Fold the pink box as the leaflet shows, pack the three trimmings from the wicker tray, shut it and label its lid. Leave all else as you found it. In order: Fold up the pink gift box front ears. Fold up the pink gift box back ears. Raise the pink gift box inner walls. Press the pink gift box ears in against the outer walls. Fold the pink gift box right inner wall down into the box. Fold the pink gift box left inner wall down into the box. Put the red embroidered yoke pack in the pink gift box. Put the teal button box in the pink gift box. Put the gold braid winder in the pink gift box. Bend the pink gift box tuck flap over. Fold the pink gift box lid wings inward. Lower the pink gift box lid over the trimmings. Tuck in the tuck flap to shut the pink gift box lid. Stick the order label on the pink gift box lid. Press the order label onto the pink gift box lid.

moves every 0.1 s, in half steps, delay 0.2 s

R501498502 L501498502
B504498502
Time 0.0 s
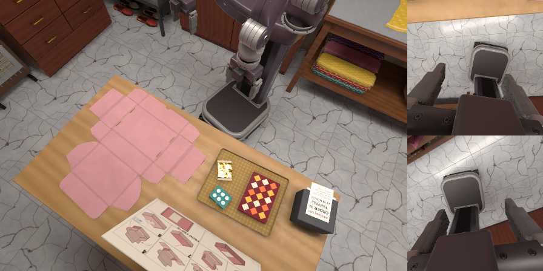C566 R482664448500600501431500572094e505546473 L533662366500600500432500573094e561548396

B514492507
B527485514
B539479520
B547475524
B552472527
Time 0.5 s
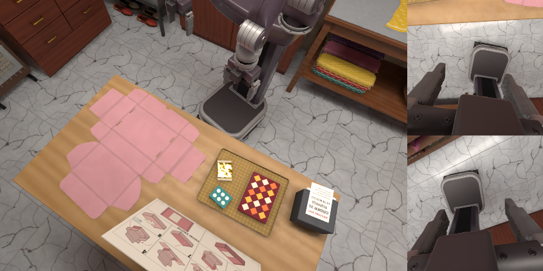C566 R476664444500600500429500570094e499546471 L529661364499600500430499571094e557548395

B552472527
B549474525
R505498502 B541478521
B529484515
B516491509
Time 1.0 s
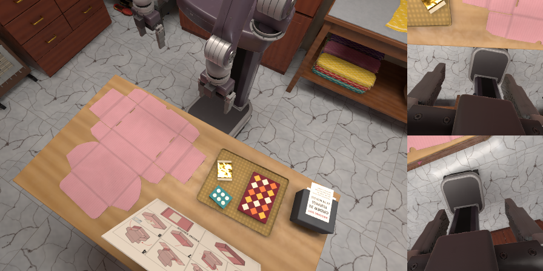C566 R448665427501600501423500564094e471546456 L509662352500600500424500564094e536548386

hold
hold
hold
hold
hold
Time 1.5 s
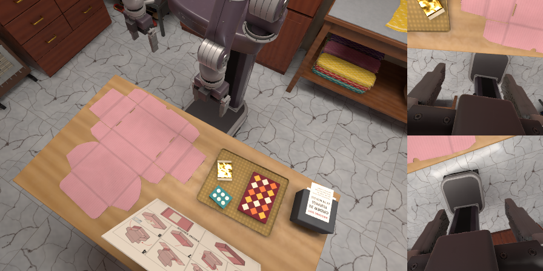C566 R445664423500600500421500562094e463546451 L507661350500600500422500563094e530548383

hold
hold
hold
hold
hold
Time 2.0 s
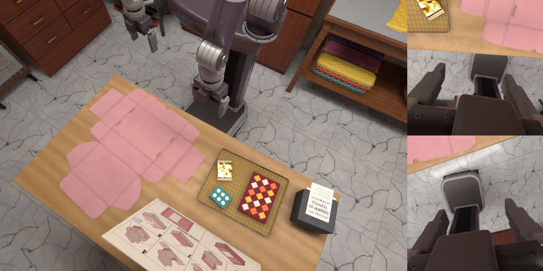C566 R443664423500600501421500562094e463546451 L506662349500600500422500563094e529548383

R489478476495500504496 L484480508495500504496
R477454451492500506491 L468460517492500506491
R465432430488500508500 L453440526490500507500
R462424423488502508500 L446434531490500507500
R468434431488502508500 L453442526491500509500
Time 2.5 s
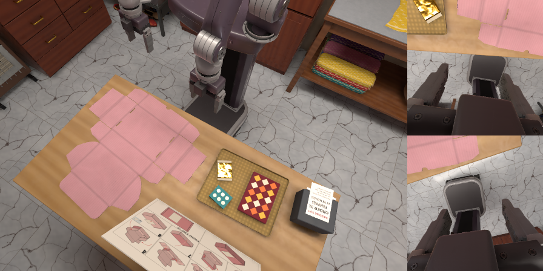C566 R440658416497600497421500562085e464545452 L501657351497600496422500563085e530546386

R476450447490500507500 L465458519491500509500
R487474473494500505500 L483478510
L495492504499500503500
hold
hold
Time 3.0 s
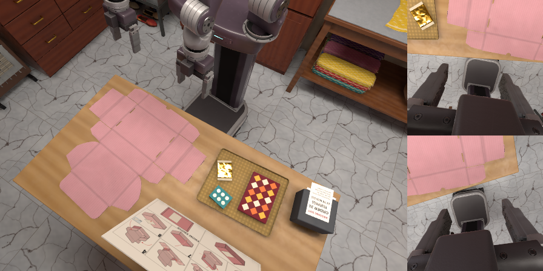C566 R434646403492599490422500563085e466542453 L492646356492599489422500563085e533541397

hold
R501498502
hold
L502496504
R502498504
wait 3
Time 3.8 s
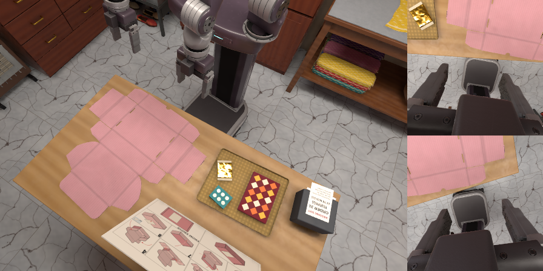C566 R433646403491599489422500563085e466542453 L492646356491599489422500563085e533541397

R503502501 L503504501
R503512501e500514500 L503514501e500514500
R501528502e501532502 L501528502e501532502
R501544502e500546500 L501542502e500544500
R501554502e497548495 L501552502e496548495
R501552502e497546495 L501552502e496546495
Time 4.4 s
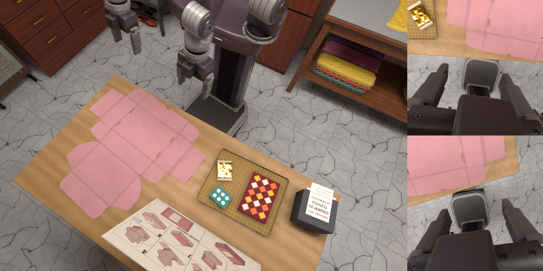C566 R434649403491599489422500563085e466545453 L492649356491599490422500563085e533544397

R501542502e500542500 L500544500e499544498
R501540502e501542502 L501540502e500542500
R503540501e500542500 L503540501e501542502
R503540501e500542500 L503540501e501542502
R501540502e501542502 L501540502e501542502
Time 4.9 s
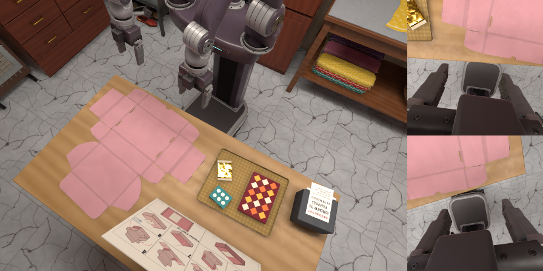C566 R433662403491599489422500563085e465557452 L492662356491599490422500563085e532556396

R501534502e503542505 L501534502e504540505
R501518502e504530509 L501520502e505530506
hold
hold
hold
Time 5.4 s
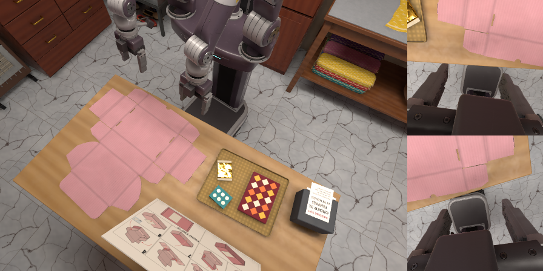C566 R434671403492599489422500563085e466568453 L492671356491599490422500563085e533566397

hold
hold
R497526497501500497500 L498526496504500498500
R490556492504500494500 L495554489507500497500
R480584485505498491500 L489584481510500498500
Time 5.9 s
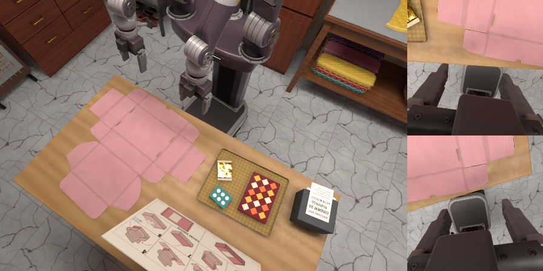C566 R434671403491599489422500563085e466568453 L492671356491599489422500563085e533566397

R476600482505498491500 L486600475510502498500
R476608482506500493500 L486608475508502498500
R477604484506500493500 L489604476508500498500
R483584488503498492500 L492584484508500498500
R489558494503498492500 L496558491508500498500
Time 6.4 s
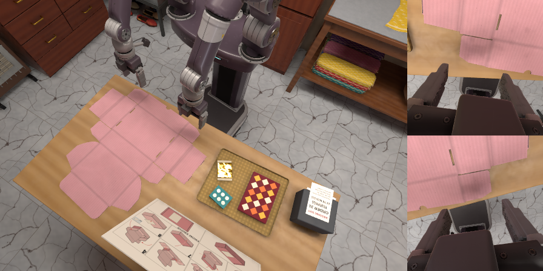C566 R428696399500600495422503562085e451584434 L489696350495600499422497563085e518582378

R495528498 L498528496
R500508500
hold
hold
hold
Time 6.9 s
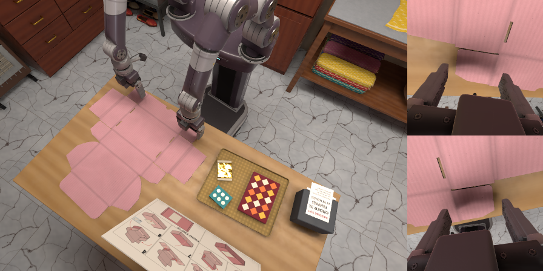C566 R426706397504600497421505561085e446590429 L488706348496600503422495563085e514589373

hold
hold
R500498500 L500498500
hold
hold
hold
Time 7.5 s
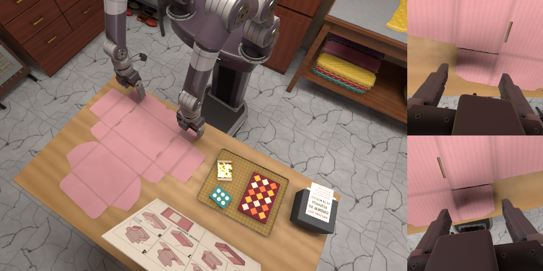C566 R426706397504600496421505561085e446590429 L488706348496600503422495563085e514589373

R503518501 L500518504
R505534502 L500536504
R506538499 L498540505
R507528497 L495528504
R513516494 L492516510
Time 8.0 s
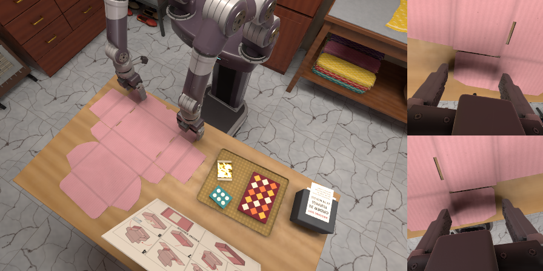C566 R426711397504600497421505561085e445593428 L488711348496600503422495563085e513591372

R516508492 L489506514
R515506491499502498500 L488506512
L491504509
R510498493 L494498505
R511490495 L494490505
